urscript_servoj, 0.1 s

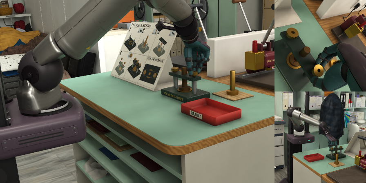R joints 39 53 71 93 -62 38 16, 611 119 111, -2 -1 -100, 85 53 -2, 31, tips 15 24 124, 23 70 126, 6 70 126, -10 40 62, -21 39 58. Torso joints 620. Camera -53 -908 382, 38 89 -27, 91 -41 -7
servoj([0.6807, 0.9315, 1.2419, 1.6299, -1.0836, 0.6620, 0.2791])
rq_move(173)
set_thumb([0.015, 0.024, 0.124])
set_index([0.023, 0.070, 0.126])
set_middle([0.006, 0.070, 0.126])
set_ring([-0.010, 0.040, 0.062])
set_little([-0.021, 0.039, 0.058])
set_torso([0.620])

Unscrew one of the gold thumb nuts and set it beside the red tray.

servoj([0.4297, 0.6786, 0.9163, 1.6945, -1.2490, 0.6549, 1.1081])
set_thumb([0.015, 0.023, 0.124])
set_middle([0.006, 0.069, 0.126])
set_ring([-0.010, 0.039, 0.065])
set_little([-0.021, 0.039, 0.059])
